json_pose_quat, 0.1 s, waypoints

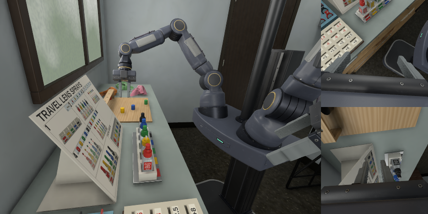R 534 -265 158, 12 40 -91, -96 29 0, 27. L 336 351 234, 27 -52 -81, -89 -46 0, 110. Base. Camera 678 508 410, -38 -85 -37, -92 39 6
{"right": {"position": [0.534, -0.265, 0.158], "rotation": [0.171, -0.583, 0.784, 0.128], "gripper": 0.027}, "left": {"position": [0.336, 0.351, 0.234], "rotation": [0.162, 0.812, -0.494, 0.264], "gripper": 0.110}, "base": [0.000, 0.000, 0.000]}

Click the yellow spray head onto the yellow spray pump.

{"right": {"position": [0.549, -0.333, 0.160], "rotation": [0.261, -0.350, 0.894, 0.099]}, "left": {"position": [0.336, 0.352, 0.235], "rotation": [0.162, 0.811, -0.497, 0.264]}}
